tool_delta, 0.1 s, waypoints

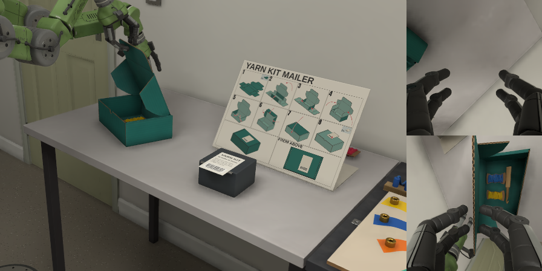R -228 345 1522, 40 88 25, -74 47 -47, 17, tips 19 -17 146, 18 16 145, -18 15 145, -18 -16 145. L -169 513 1742, 34 91 23, 7 -26 96, 79, tips 18 48 147, 18 -48 147, -18 -48 147, -18 47 147. Base. Camera 642, 2 40 92, 100 -5 0

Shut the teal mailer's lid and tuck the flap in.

R500504505500500500504t500499500i500503501m500505501r500497501 L500500500500500500501t500500500i500500500m500500500r500500500 B500500500
